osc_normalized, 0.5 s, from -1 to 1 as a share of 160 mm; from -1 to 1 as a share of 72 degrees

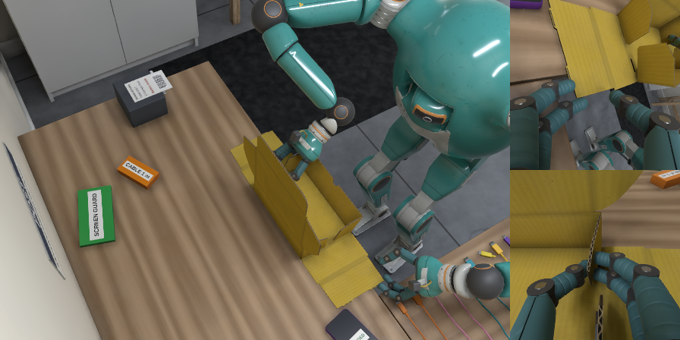R 548 -102 37, 84 -2 -55, -3 -100 -2, 0, tips 0 -10 145, 12 5 144, -12 3 146. L 494 258 26, 33 -68 -65, -41 -73 55, 33, tips 0 26 145, 12 -31 147, -12 -16 146. Base. Camera 1041 442 1199, -33 -43 -84, -81 59 2

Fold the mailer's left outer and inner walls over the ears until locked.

[0.000, 0.000, 0.000, 0.000, 0.000, 0.000, 1.00, 0.000, 0.000, 0.000, 0.000, 0.000, 0.000, 0.000, 0.000, 0.000, 0.000, 0.000, 0.000, 0.000, 0.000, 0.000, 0.31, 0.000, 0.000, 0.000, 0.000, 0.039, -0.006, 0.000, -0.050, -0.007, 0.000, 0.002, 0.001]
